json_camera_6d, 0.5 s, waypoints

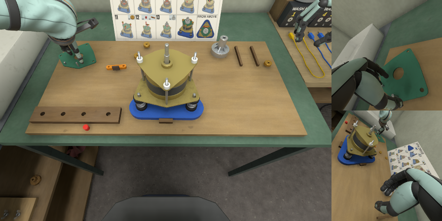R 302 -151 330, 0 49 87, -81 -51 29, 21, tips 13 22 104, 20 56 105, 5 56 105. L -314 -188 548, 0 49 87, 78 54 -31, 33, tips 12 -8 105, 13 -70 105, 5 -37 62. Base. Head 0 46. Camera 1239, 0 -49 -87
{"right": {"position": [0.302, -0.151, 0.330], "rotation": [-0.585, 0.709, -0.394, -0.811, -0.509, 0.289], "gripper": 0.021, "thumb": [0.013, 0.022, 0.104], "index": [0.020, 0.056, 0.105], "middle": [0.005, 0.056, 0.105]}, "left": {"position": [-0.314, -0.188, 0.548], "rotation": [0.621, -0.683, 0.384, 0.784, 0.540, -0.306], "gripper": 0.033, "thumb": [0.012, -0.008, 0.105], "index": [0.013, -0.070, 0.105], "middle": [0.005, -0.037, 0.062]}, "base": [0.000, 0.000, 0.000], "head": [0.000, 0.799]}

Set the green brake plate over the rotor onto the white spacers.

{"right": {"position": [0.302, -0.151, 0.330], "rotation": [-0.585, 0.708, -0.395, -0.811, -0.509, 0.288], "gripper": 0.021, "thumb": [0.013, 0.022, 0.104], "index": [0.020, 0.055, 0.105], "middle": [0.005, 0.056, 0.105]}, "left": {"position": [-0.295, -0.227, 0.562], "rotation": [-0.054, -0.872, 0.487, 0.999, -0.048, 0.026], "gripper": 0.033, "thumb": [0.013, -0.008, 0.105], "index": [0.013, -0.070, 0.105], "middle": [0.005, -0.037, 0.062]}, "base": [0.000, 0.000, 0.000], "head": [0.000, 0.799]}
